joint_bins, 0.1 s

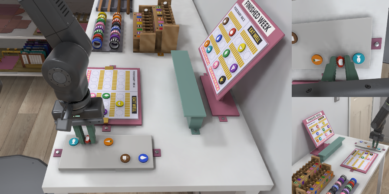R joints 16 46 108 2 21 81, 439 -171 28, 10 -1 -100, -99 14 -10, 17. Torso joints 479. Camera 482 -629 564, 17 73 -66, 98 -18 5

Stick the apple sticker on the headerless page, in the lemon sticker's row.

123 125 127 126 133 135 53 128
